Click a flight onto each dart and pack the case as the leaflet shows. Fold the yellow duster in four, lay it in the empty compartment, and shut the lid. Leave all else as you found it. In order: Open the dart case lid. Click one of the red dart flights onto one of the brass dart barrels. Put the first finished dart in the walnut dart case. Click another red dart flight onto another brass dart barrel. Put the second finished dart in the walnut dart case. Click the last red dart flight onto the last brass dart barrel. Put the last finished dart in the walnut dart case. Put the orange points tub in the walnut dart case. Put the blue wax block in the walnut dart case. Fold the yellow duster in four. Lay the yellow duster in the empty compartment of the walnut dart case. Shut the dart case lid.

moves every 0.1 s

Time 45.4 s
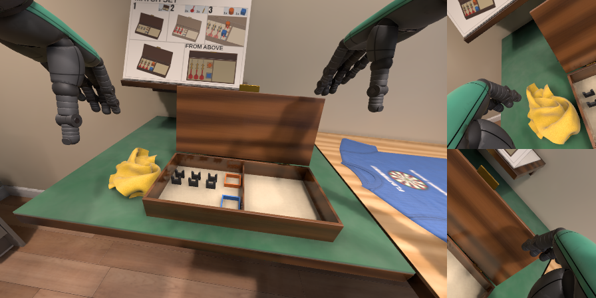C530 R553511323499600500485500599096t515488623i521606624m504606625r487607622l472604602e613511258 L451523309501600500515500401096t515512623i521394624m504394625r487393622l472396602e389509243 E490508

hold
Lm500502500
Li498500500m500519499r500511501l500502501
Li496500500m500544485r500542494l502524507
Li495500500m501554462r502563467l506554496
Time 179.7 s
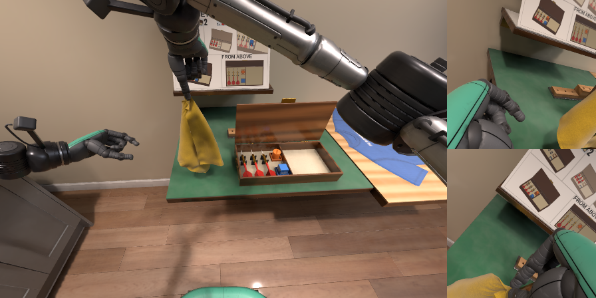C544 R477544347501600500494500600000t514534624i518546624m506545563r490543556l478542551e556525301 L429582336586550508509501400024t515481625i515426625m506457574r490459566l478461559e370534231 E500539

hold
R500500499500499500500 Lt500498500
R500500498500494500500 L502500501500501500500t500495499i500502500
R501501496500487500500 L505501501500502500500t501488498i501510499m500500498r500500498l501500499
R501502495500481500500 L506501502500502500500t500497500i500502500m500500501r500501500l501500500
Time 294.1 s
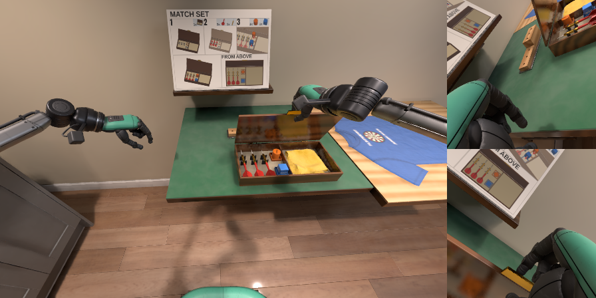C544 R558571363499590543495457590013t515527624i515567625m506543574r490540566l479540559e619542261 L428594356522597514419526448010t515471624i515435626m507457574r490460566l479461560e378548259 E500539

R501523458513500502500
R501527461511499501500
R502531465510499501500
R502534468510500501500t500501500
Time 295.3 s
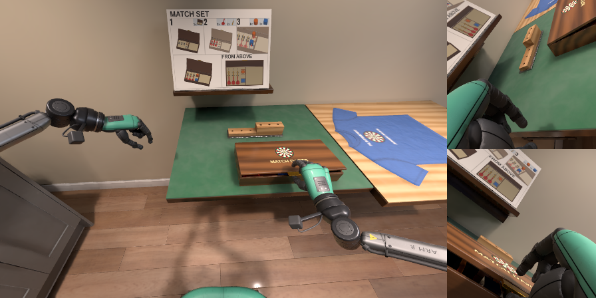C544 R560608335496566575496425566012t515528624i515567625m506543574r490540566l479540559e623551241 L428594356522597514419526448010t515471624i515435626m507457574r490460566l479461560e378548258 E500539

R500507499
R500504500t500501500e499500504
R500503500
R500502500501500500500
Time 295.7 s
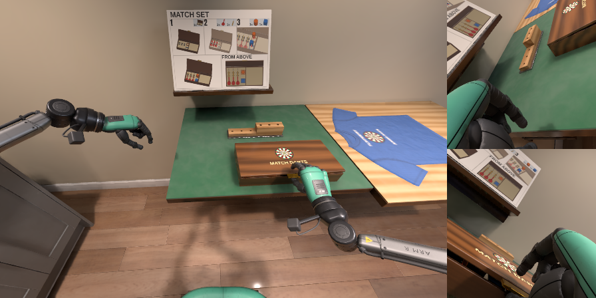C544 R560611335496566575496425566013t515527624i515567625m506543574r490540566l479540559e623552243 L428594356522597514419526448010t515471624i515435626m507457574r490460566l479461560e378548259 E500539

R500503500
R500502500
R500502500
R500502500t501502500
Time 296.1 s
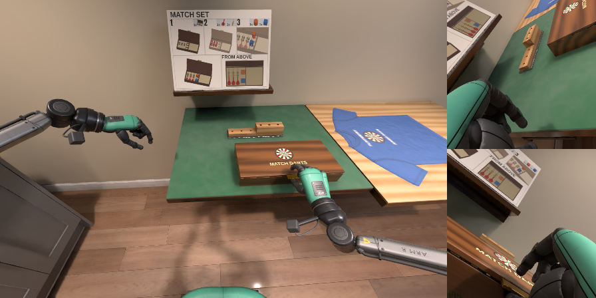C544 R560612335496565576496424565013t515527624i515567625m506543574r490540566l479540559e622553243 L428594356522597514419526448010t515471624i515435626m507457574r490460566l479461560e378548259 E500539

R500503500501500500500
R500503500
R500503499
Rt500499500
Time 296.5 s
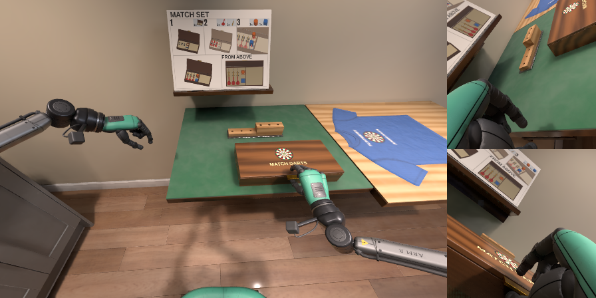C544 R560613335496564576496423564011t515529624i515567625m506543574r490540566l479540559e622554243 L428594356522597514419526448010t515471624i515435626m507457574r490460566l479461560e378548259 E500539

R501502494
R501500488
R501495483497500500500
R501488482492500500500
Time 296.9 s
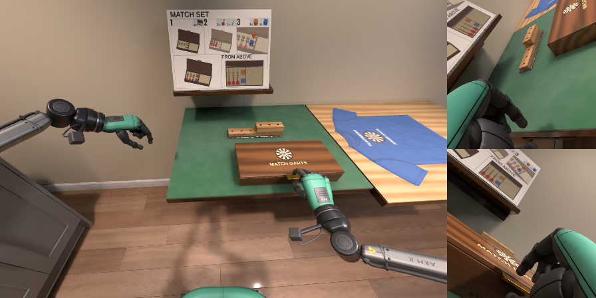C544 R560612329496567574496426567013t515527624i515567625m506543574r490540566l479540559e623552241 L428594356522597514419526448010t515471624i515435626m507457574r490460566l479461560e378548259 E500539

R501478488484500499500
R501470495478500498500
R499469498476500498500
R499471499477500499500
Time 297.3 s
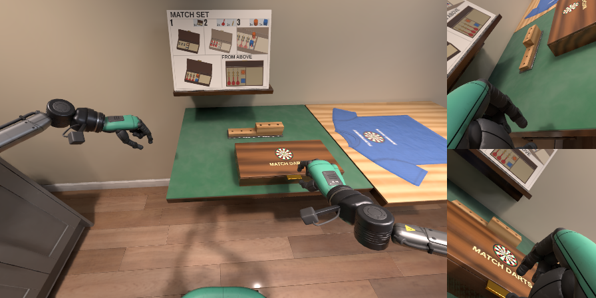C544 R560601326498586550495450586013t515527624i515567625m506543574r490540566l479540559e626539235 L428594356522597514419526448010t515471624i515435626m507457574r490460566l479461560e378548259 E500539

R499474499479500499500
R500477499481500499500
R500482499484500499500
R499490499491499500500
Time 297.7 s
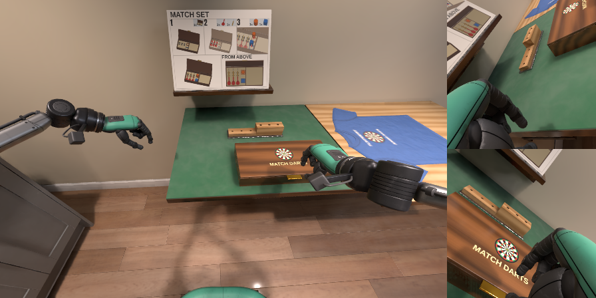C544 R560592325499596528495472596013t515527624i515567625m506543574r490540566l479540559e627535234 L428594356522597514419526448010t515471624i515435626m507457574r490460566l479461560e378548259 E500539

hold
hold
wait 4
R500500499
hold
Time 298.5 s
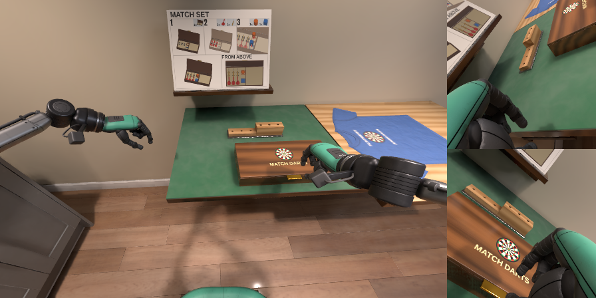C544 R560592325499596527495473596013t515527624i515567625m506543574r490540566l479540559e627535234 L428594356522597514419526448010t515471624i515435626m507457574r490460566l479461560e378548259 E500539

hold
R500500500
hold
hold
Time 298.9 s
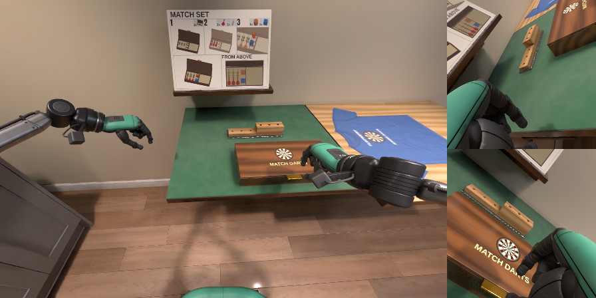C544 R560592325499596527495473596013t515527624i515567625m506543574r490540566l479540559e627535234 L428594356522597514419526448010t515471624i515435626m507457574r490460566l479461560e378548259 E500539

hold
hold
hold
hold
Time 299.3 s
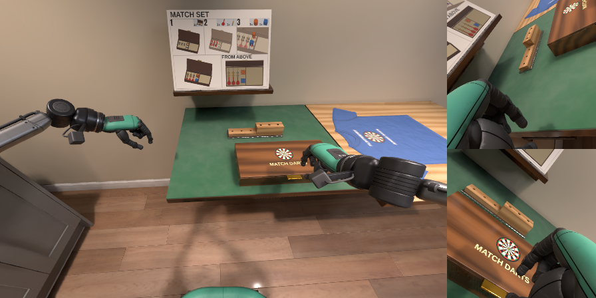C544 R560592325499596527495473596013t515527624i515567625m506543574r490540566l479540559e627535234 L428594356522597514419526448010t515471624i515435626m507457574r490460566l479461560e378548259 E500539

done
